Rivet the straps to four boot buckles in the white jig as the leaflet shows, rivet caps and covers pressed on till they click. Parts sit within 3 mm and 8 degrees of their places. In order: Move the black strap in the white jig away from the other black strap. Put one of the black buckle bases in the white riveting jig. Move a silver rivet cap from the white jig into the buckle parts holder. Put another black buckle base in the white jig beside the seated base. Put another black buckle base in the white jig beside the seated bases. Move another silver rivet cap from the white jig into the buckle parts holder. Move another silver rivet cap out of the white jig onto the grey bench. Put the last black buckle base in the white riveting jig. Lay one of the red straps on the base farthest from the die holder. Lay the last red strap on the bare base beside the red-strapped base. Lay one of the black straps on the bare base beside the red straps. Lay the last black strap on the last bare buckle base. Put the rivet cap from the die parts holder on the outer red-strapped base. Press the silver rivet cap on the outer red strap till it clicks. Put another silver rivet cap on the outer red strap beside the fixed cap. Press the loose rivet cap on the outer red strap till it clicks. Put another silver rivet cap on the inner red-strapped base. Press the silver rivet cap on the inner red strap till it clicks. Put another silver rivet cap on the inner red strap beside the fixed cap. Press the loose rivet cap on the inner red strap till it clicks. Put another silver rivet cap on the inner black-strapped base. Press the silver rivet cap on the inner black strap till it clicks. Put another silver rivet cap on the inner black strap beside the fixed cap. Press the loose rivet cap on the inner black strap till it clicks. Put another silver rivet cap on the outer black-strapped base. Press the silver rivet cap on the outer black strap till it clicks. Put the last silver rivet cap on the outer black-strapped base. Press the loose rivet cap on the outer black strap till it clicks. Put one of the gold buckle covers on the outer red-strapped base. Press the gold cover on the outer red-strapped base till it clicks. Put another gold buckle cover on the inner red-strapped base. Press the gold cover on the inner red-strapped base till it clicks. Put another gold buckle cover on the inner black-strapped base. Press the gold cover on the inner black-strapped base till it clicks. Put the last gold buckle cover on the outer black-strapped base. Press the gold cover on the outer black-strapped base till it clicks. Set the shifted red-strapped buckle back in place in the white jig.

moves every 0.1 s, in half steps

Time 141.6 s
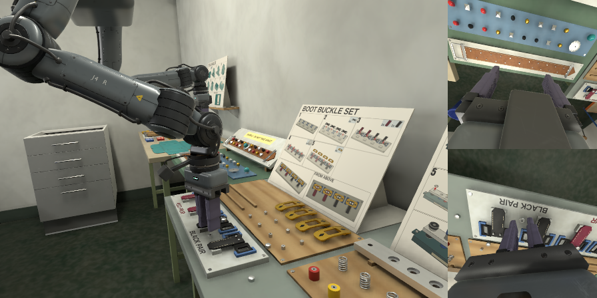C512 R487575398500600499428500570022e412478387 L473537571500600500533500406094e394490527

R499500504502426499500e526484442
R499500504503424501500
R498502505501424502500
R498502505500426500500
R498502505500428500500
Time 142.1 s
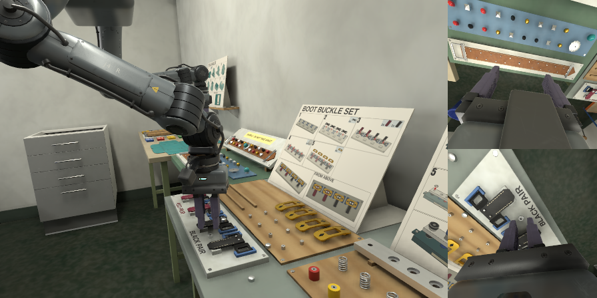C512 R487575400500600500400500504022e421472370 L473537571500600500533500406094e394489527

R498502505500436500500
R499502504500448500500
R501502502500464500500
R501500502502480499500
R500500500502492499500e500500500
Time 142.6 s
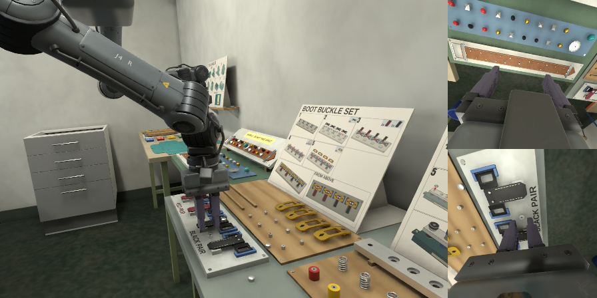C512 R487576400500600500405500468022e429468362 L473537571500600500533500406094e394489527

R500500500500498500500
hold
hold
R500512500
R500524500
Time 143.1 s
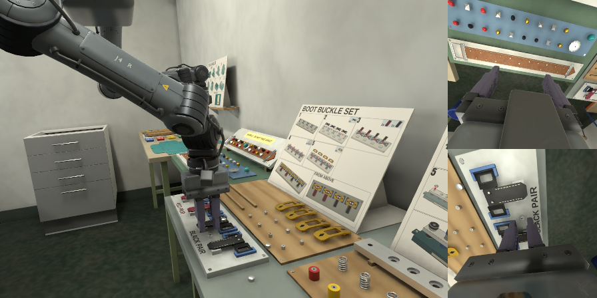C512 R487577400500600500405500467022e429469362 L473537571500600500533500406094e394489527

R500522500
R500512500
R498508501
R500508500
hold
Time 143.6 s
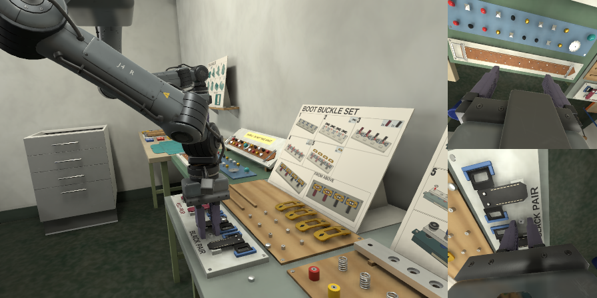C512 R487581400500600500405500467022e430470363 L473537571500600500533500406094e394489527

hold
R500500500500500500478
hold
hold
hold
hold
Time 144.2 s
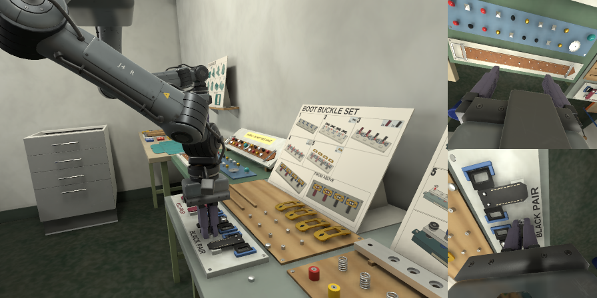C512 R487581400500600500405500467011e430470363 L473537571500600500533500406094e394489527

hold
hold
hold
R500490500
R499478503503502501500
R498466505512512504500
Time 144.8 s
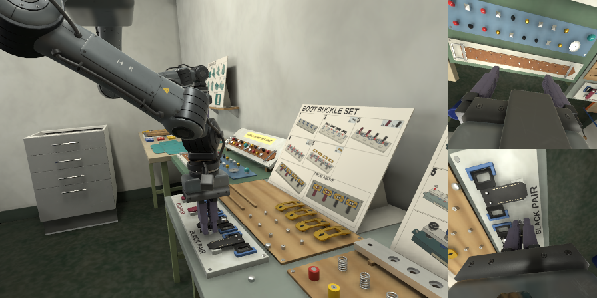C512 R487577401500600502405500469011e429469363 L473537571500600500533500406094e394489527

R496458512525524506500
R492474518541538507500
R489494521551550507500
R488504526556554503500e458508530
R488504526556554497500e450508539
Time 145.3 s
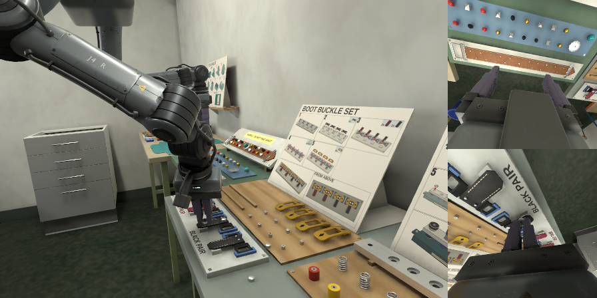C512 R484573406505590544401500512011e420470367 L473537571500600500533500406094e394490527

R488502526555554488500
R490496525553554483500
R490494525551554477500
R492494526549554472500
R491498527545554467500
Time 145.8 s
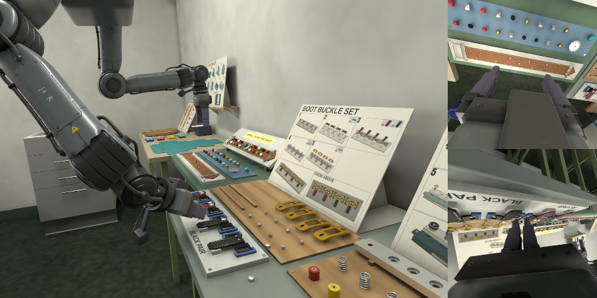C512 R481572413550554567420500560011e407472381 L473537571500600500533500406094e394489527

R491500527542554464500
R492500524535550462500
R494502524531548461500
R495504521527544463500
R495504517519542465500
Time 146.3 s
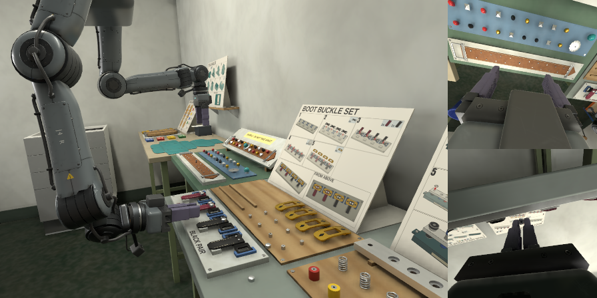C512 R479573420589510545455499589011e417482394 L473537571500600500533500406094e394489527

R496502508511532473500
R494500506508520480500
R496510501505512490500
R500520500
R501520502499500498500
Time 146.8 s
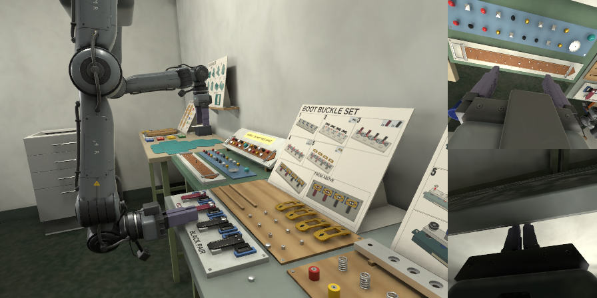C512 R478576421594496533467500595011e435489405 L473537571500600500533500406094e394489527

R501514502e504504528
Re486500514
hold
R499502496
hold
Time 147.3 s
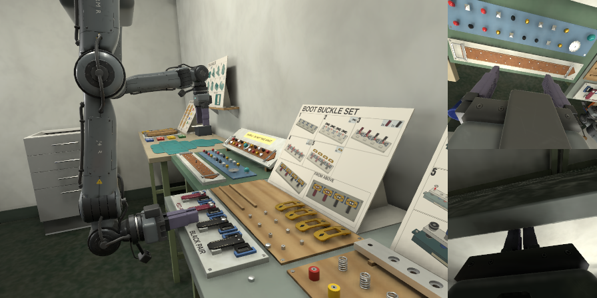C512 R478577421594496533467500594011e435489409 L473537572500600500533500406094e394490527

R500500500500500500500
hold
hold
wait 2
R499500498500500500511
hold
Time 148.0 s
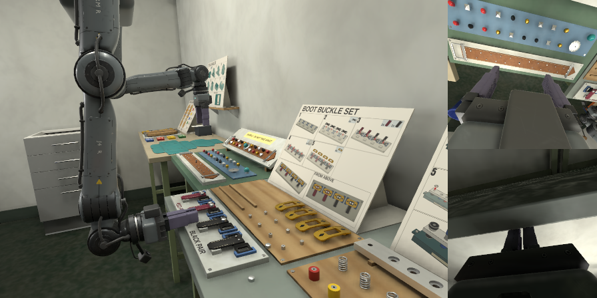C512 R478577421594496533467500594011e435489409 L473537571500600500533500406094e394490527

hold
hold
hold
hold
hold
hold
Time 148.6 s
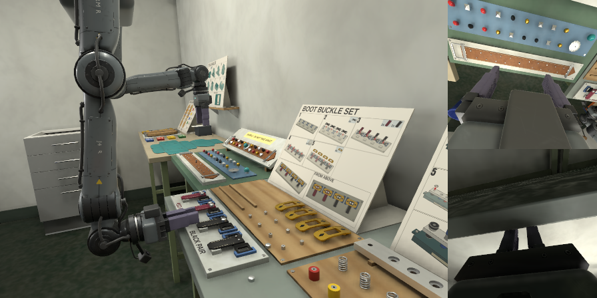C512 R478577421594496533467500594022e435489409 L473537571500600500533500406094e394490527

R500496500
R499486498
R497480497498500505500
R497488497495500515500
R501496502492500526500
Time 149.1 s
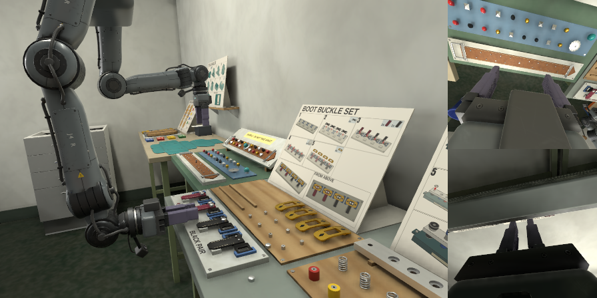C512 R478574421594504533467500594022e416484402 L473537571500600500533500406094e394490527

R503500501488500536500
R500500500483500547500
R502500499482500551500
R504500501480500556500
R505502502478500563500
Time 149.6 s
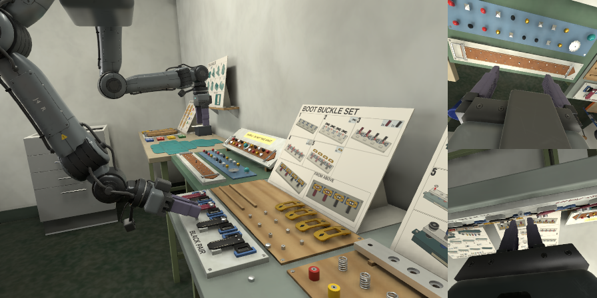C512 R479574421581552528467500594022e392468397 L473537571500600500533500406094e395490527

R503502503479500565500
R503502501477500566500
R503504501476500568500
R503504503476500570500
R503502503478500568500
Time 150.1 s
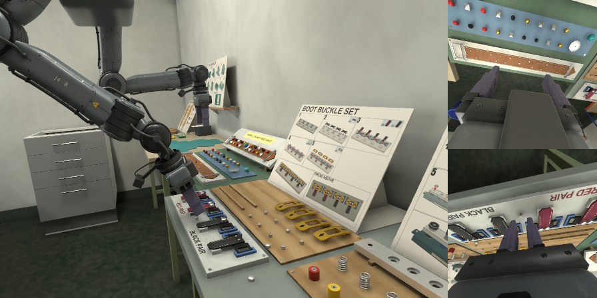C512 R480575422532594511467500594022e391467397 L473537571500600500533500406094e394490527

R503502501479500561500
R502504499484500548500
R500504500488500532500
R498504501494500519500
R500502500
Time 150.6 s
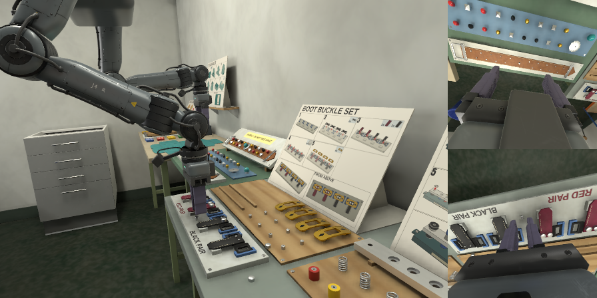C512 R480575422500600500467500594022e403477400 L473537571500600500533500406094e394490527

hold
hold
R497518499
R497532499
R497526499
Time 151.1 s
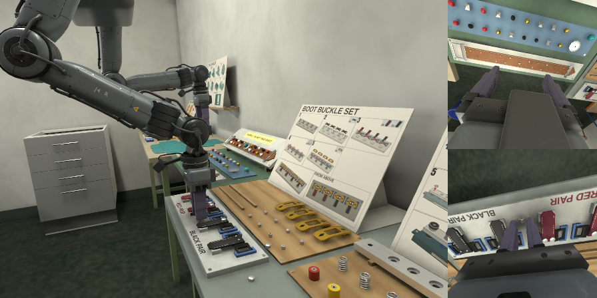C512 R479580422500600500467500594022e404478401 L473537571500600500533500406094e394490527

R500514500
R500506500
hold
R500500500500500500478
hold
hold
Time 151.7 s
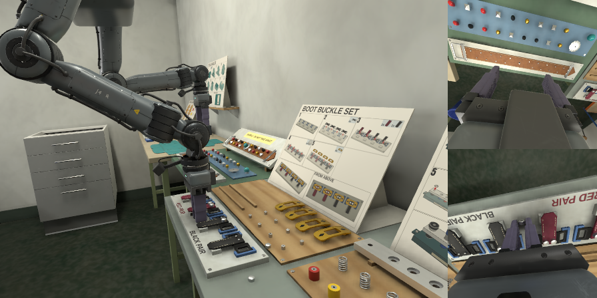C512 R479581422500600500467500594011e405478401 L473537571500600500533500406094e394490527

hold
hold
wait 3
R500494500
R500488500499500498500
R500490500505500483500
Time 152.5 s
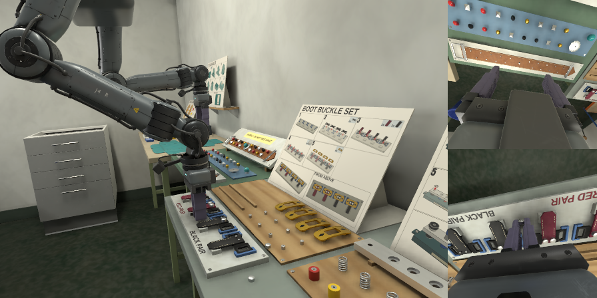C512 R480580422500600500467500594011e405478400 L473537571500600500533500406094e394490527

R499494498512500468500
R497494497518500449500
R497490499521500435500
R498488501524500430500
R500488500525500427500
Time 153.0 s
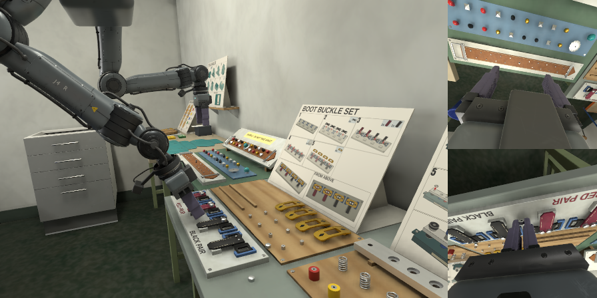C512 R479577422547587516467500594011e391467396 L473537571500600500533500406094e394490527

R499488498525500427500
R497488497524500432500
R499490498521500439500
R500490500517500447500
R500492500512500464500
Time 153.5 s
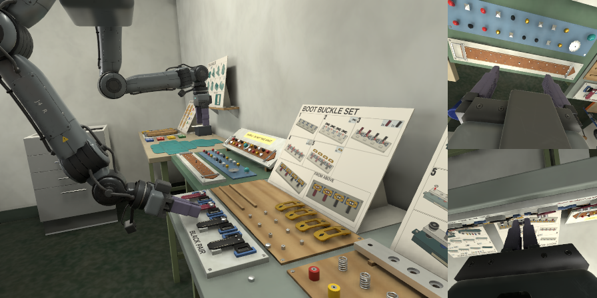C512 R479574421587540530467500594011e394470397 L473537571500600500533500406094e394490527

R500496500507500478500
R500508500505500490500
R502520499
R502518499500500500500
R500512500
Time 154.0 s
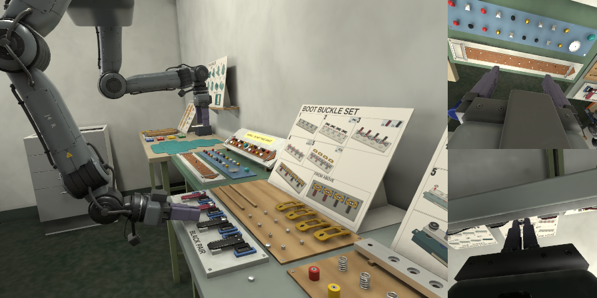C512 R479577421590530531467500595011e400475398 L473537571500600500533500406094e394490527

R498508501
hold
hold
R500500500
R500500500500500500511
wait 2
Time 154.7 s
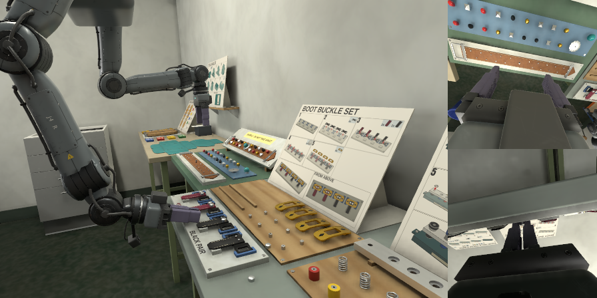C512 R479578421590530531467500595011e401475398 L473537571500600500533500406094e394490527

hold
hold
hold
R500490500
R500484500499498503500
